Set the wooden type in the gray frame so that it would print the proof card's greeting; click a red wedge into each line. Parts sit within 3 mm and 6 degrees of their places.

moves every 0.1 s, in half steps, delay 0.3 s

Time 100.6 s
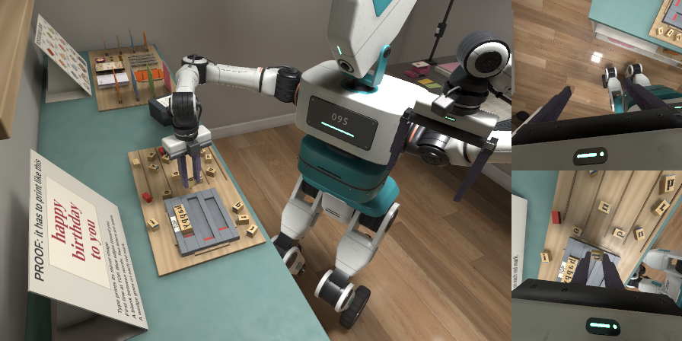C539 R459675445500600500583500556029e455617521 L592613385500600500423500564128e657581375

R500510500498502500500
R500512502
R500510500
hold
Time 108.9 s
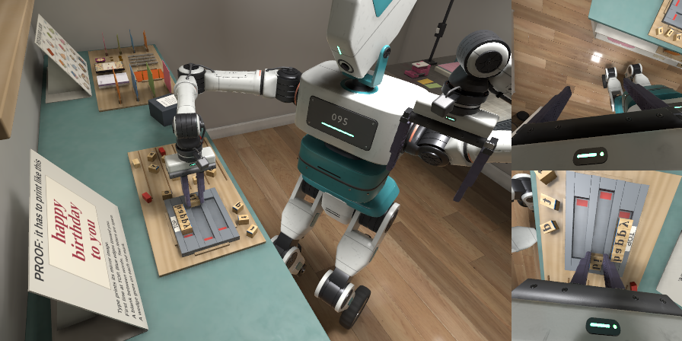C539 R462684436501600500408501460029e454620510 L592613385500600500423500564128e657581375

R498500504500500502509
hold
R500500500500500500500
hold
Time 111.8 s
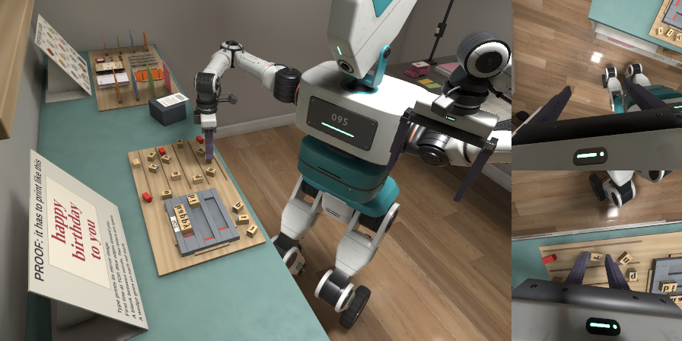C539 R467683496500600500516500401041e482620570 L592613385500600500423500564128e657581375

R500532500500500500460
R500524500
R500506498500500500500
hold
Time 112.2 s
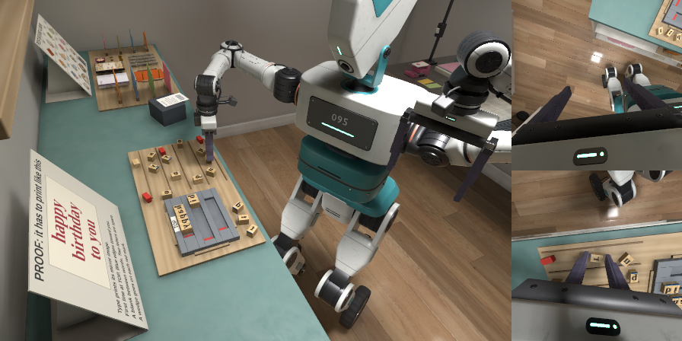C539 R467686496500600500516500401041e482620570 L592613385500600500423500564128e657581375

R500500500
hold
R500498500
R500484500
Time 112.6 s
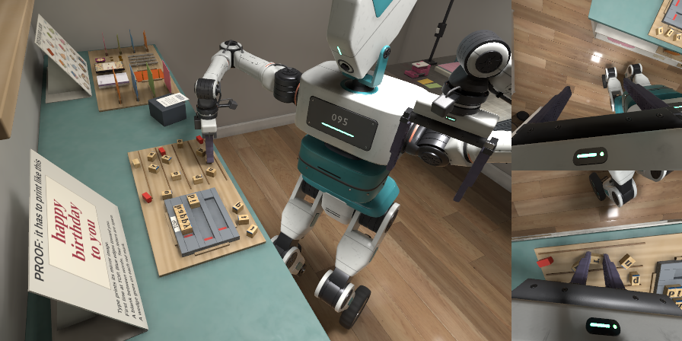C539 R467688496500600500516500401029e482620570 L592613385500600500423500564128e657581375

R500468498500502500500
R501452488500508500500
R497444472500516500500
R497456438500536500500
R497472404500556500500
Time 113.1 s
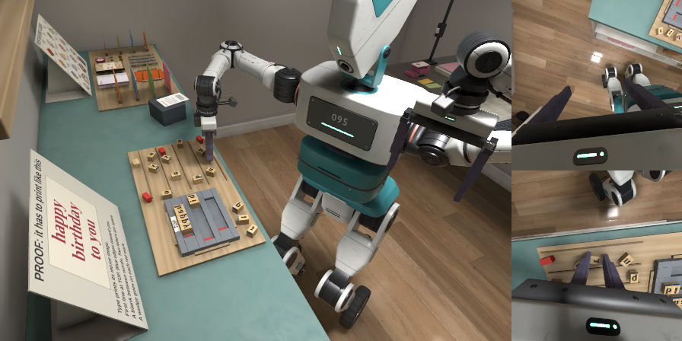C539 R467684496500600500516500401029e482620570 L592613385500600500423500564128e657581375

R496488382500568500500e418492382
R497496372500574500500e429488370
R497500368498576500500e445484369
R497502368498576500500
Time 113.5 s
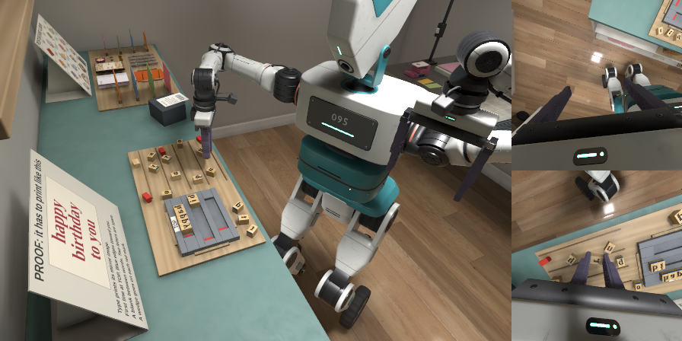C539 R466675483500600500489500401029e469620557 L592613385500600500423500564128e657581375

R495502370498576502500
R496504376498574502500
R497508400496560502500
R496514430496542502500
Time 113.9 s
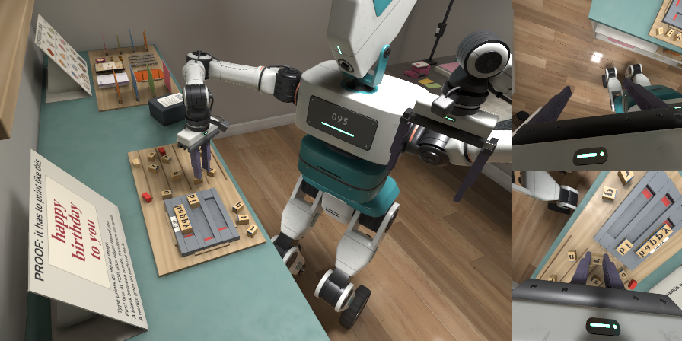C539 R465674455501600501438502422029e456617528 L592613385500600500423500564128e657580375

R496514462498522502500
R497512488498508500500
R498512498498502500500
R500512500
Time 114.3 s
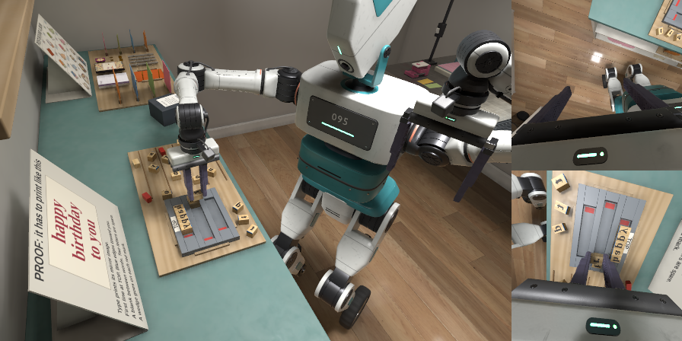C539 R465676433500600501410501456029e454617506 L592613385500600500423500564128e657580375

R500508500
hold
hold
R500512502
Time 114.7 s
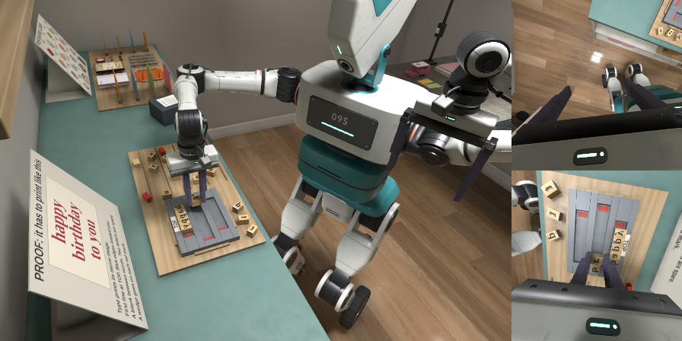C539 R465678431500600500408500460029e454618505 L592613385500600500423500564128e657580375

R500524500500498500500
R500526500
R500522500
R498518502
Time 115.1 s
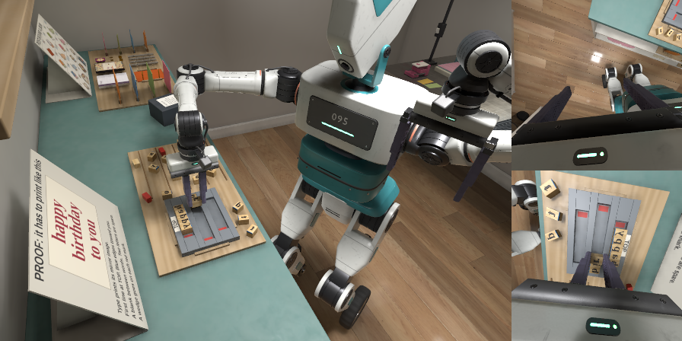C539 R464680431500600500408500460029e454618505 L592613385500600500423500564128e657580375

R498514502
R500508502
R500502502500500500510
R498500502500500500509
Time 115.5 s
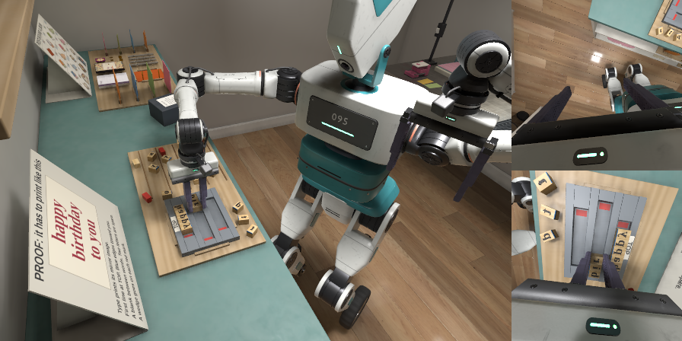C539 R464685431500600500409500459029e454620506 L592613385500600500423500564128e658580375

hold
hold
hold
hold
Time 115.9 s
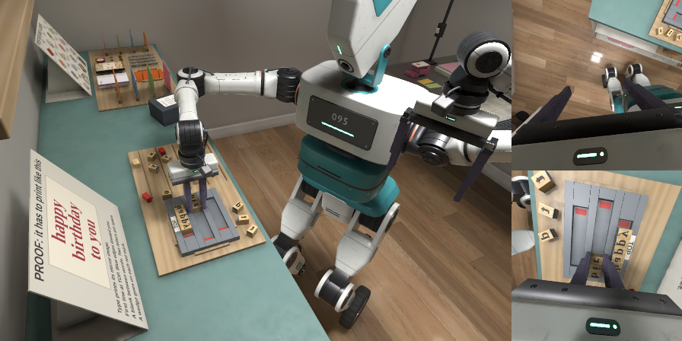C539 R464686432500600500409500459029e454621506 L592613385500600500423500564128e658580375

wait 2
R500492500
R502482500500498500500
R504472500500492500500
R508468498500482500500
R518474497500458500500
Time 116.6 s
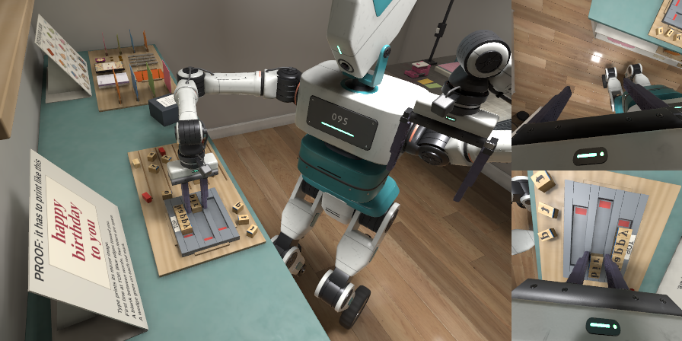C539 R464685432500600500409500459038e454620506 L592613385500600500423500564128e658580375

R528484495500434500500
R534492494500420500500e501494488
R536498494500414500500e503492482
R536502494500412500500
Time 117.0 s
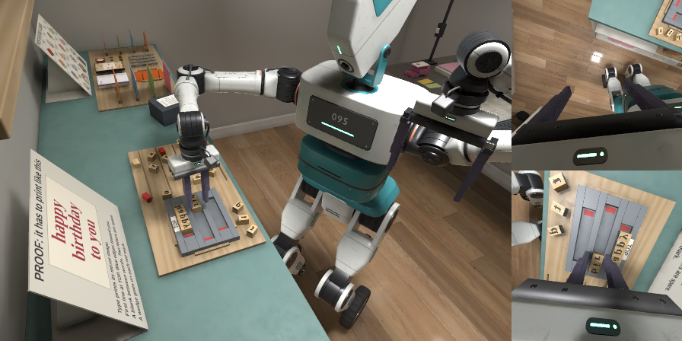C539 R466679431500600500417500444038e454618505 L592613385500600500423500564128e657580375

R536500494500410500500
R538498494500410500500
R538500494502410500500
R538500492502410500500
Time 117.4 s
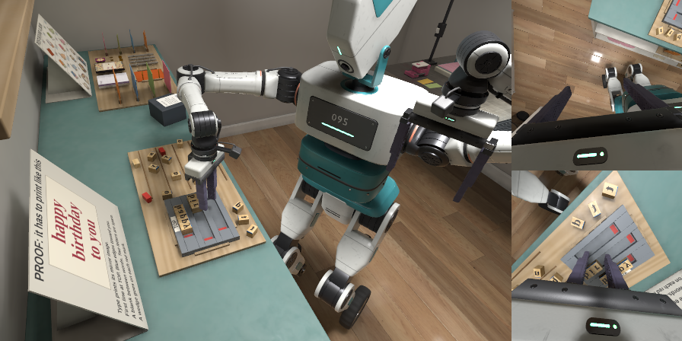C539 R474678430500600500467500406038e454618502 L592613385500600500423500564128e657581375

R538502492500412500500
R538502494500412500500e503496482
R536500494500410498500
R536500494500410498500
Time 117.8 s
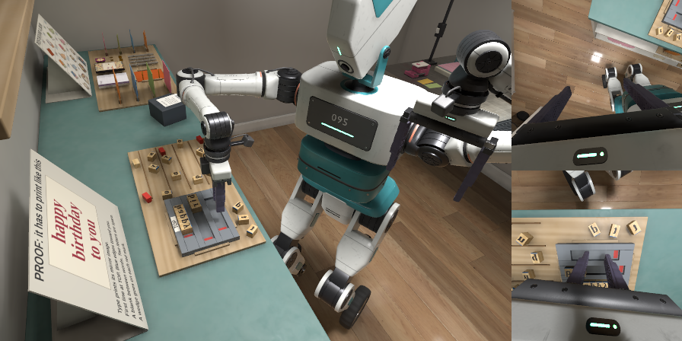C539 R481678429500600500526500403038e455618498 L592613385500600500423500564128e657581375

R538502494500410500500
R538500494500412500500
R534502494500418500500
R528510493500434500500
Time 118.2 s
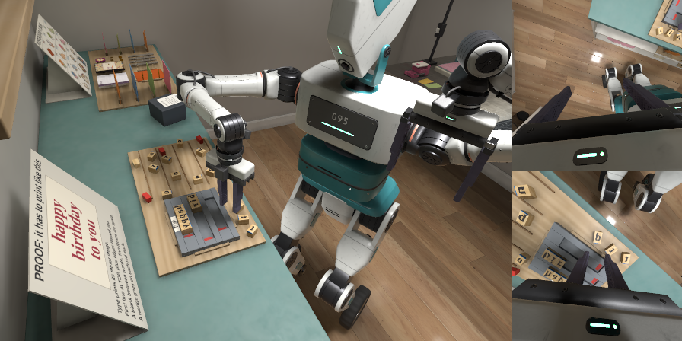C539 R489678427500600500581500441038e456618493 L592613385500600500423500564128e658580375

R520516495500452500500
R510516499500474500500
R504512500500490500500
R500512500
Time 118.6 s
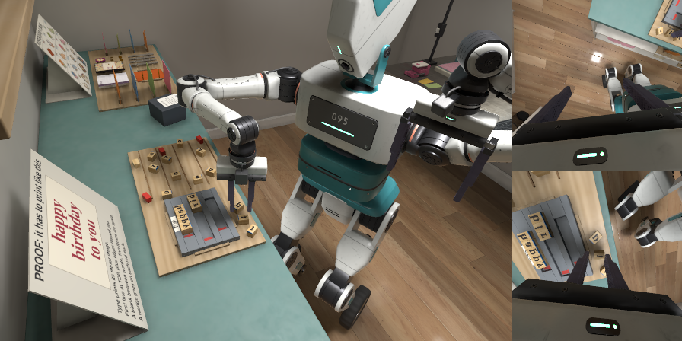C539 R498679425500600500600500506038e457619488 L592613385500600500423500564128e658580375

R500512500
R500508500
hold
hold
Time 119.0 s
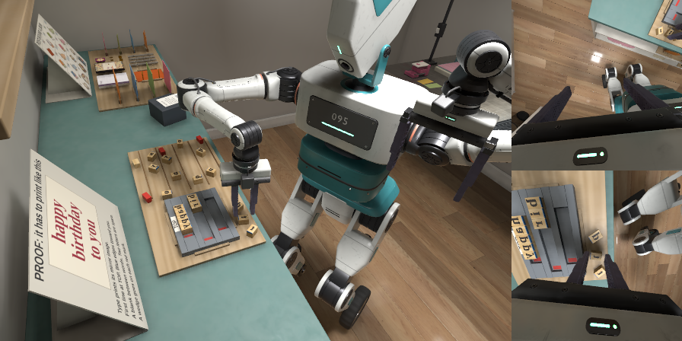C539 R499682425500600500598500519038e457621487 L592613385500600500423500564128e658580375

hold
R498504500
R498510502
R500520502
R500524500500500500462
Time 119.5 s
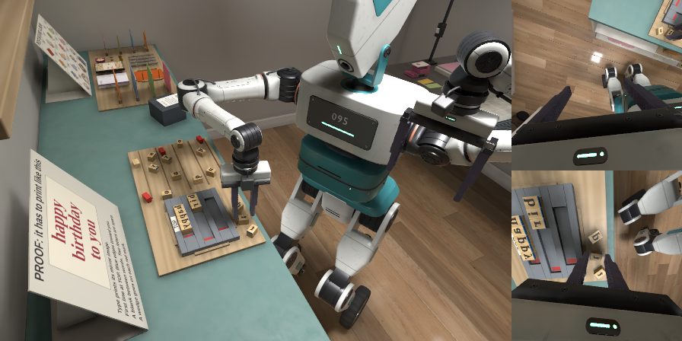C539 R499683425500600500598500519038e457622487 L592613385500600500423500564128e658580375

R500516500
hold
R500500500
hold
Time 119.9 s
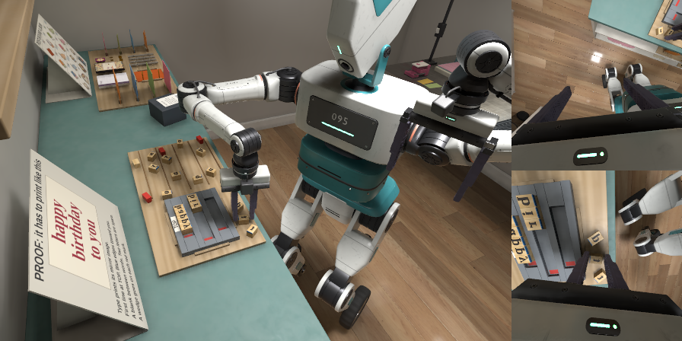C539 R499688425500600500598500518038e457623487 L592613385500600500423500564128e658580375

hold
R500498500
R500486500e498484502
R500470500
R496456500500508500500
R492450500500520500500
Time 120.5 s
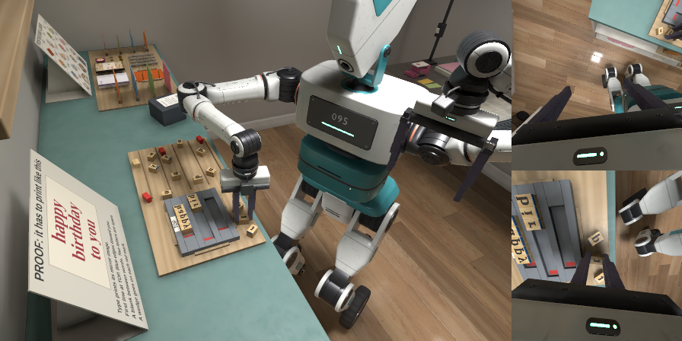C539 R499688425500600500598500518029e457624487 L592613385500600500423500564128e658580375

R484458499500542500500
R474474501500564500500
R468488500500580500500
R466496500500588500500
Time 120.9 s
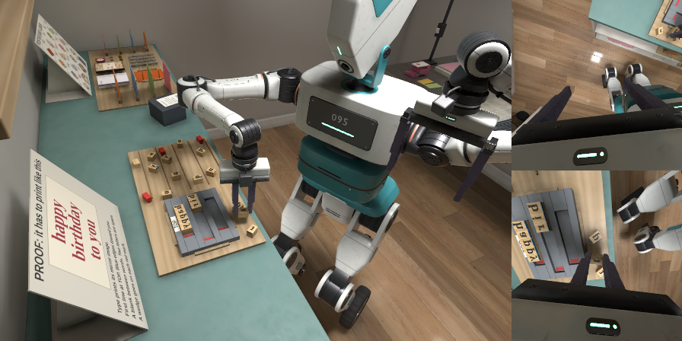C539 R499680425500600500599500514029e457619488 L592613385500600500423500564128e657581375

R466500502500590500500
R464500502500588500500
R464500500500588500500
R466500500500590500500e497492514
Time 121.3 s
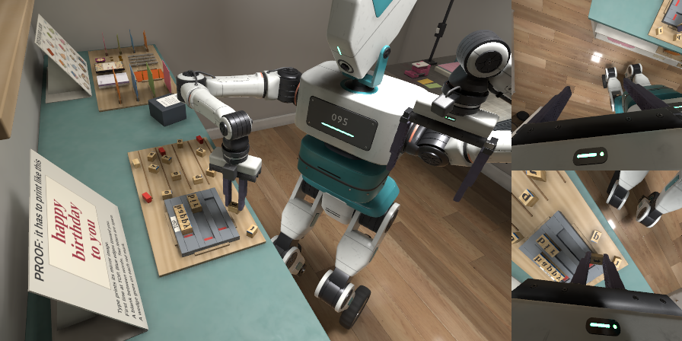C539 R492675425500600500590500456029e456617491 L592613385500600500423500564128e657581375

R466500500500590500500e497488516
R466500500500590500500e497494514
R464502502500590500500
R464500502500590502500
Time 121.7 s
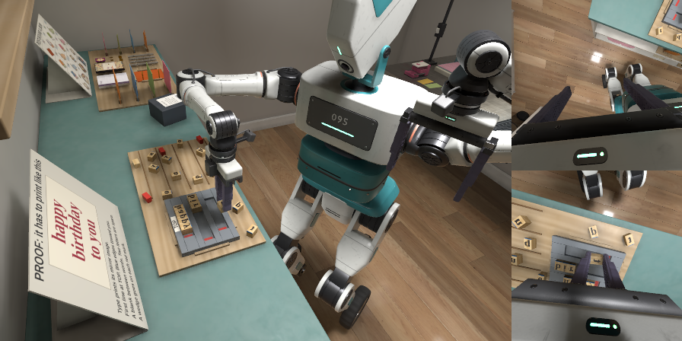C539 R484675426500600500542500409029e456616495 L592613385500600500423500564128e657581375

R466500500500590502500
R466500500498588500500
R466500500498588500500
R468502500500584500500
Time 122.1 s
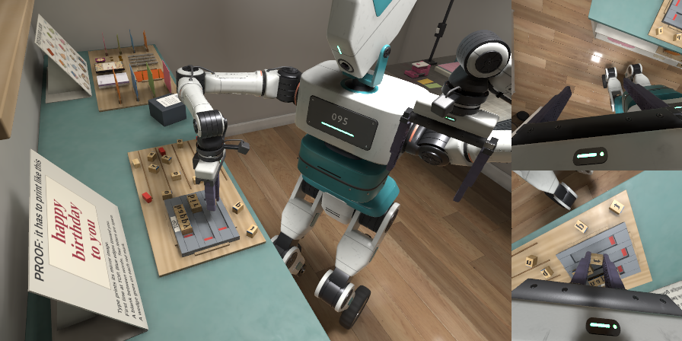C539 R476675426500600500475500403029e455616498 L592613385500600500423500564128e658580375

R474504501500568500500
R482508501500548500500
R490508499500526502500
R496508500
